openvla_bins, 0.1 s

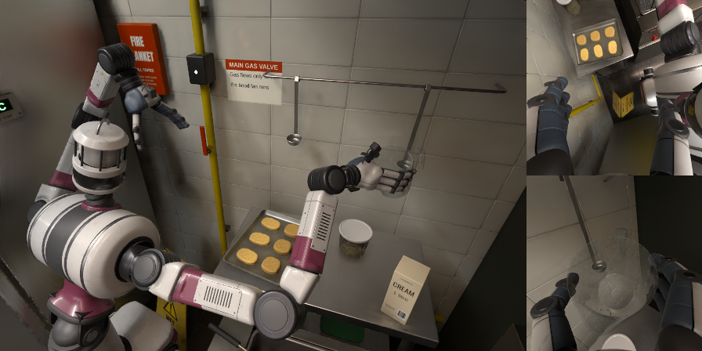R 358 -24 797, 87 -16 46, 46 59 -67, 101, tips 0 -62 145, 23 57 147, 0 57 147, -23 55 147. L -307 -123 860, 41 84 36, -66 54 -52, 126, tips 0 76 145, 23 -74 147, 0 -74 147, -23 -74 147. Camera 1630, -1 -84 -54

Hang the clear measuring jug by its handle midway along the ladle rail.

121 121 124 130 122 115 175 128 128 128 128 128 128 128 128 128 128 128 128 128 128 128 128 128 128 255 128 128 128 128 128 128 128 128 128 128 128 128
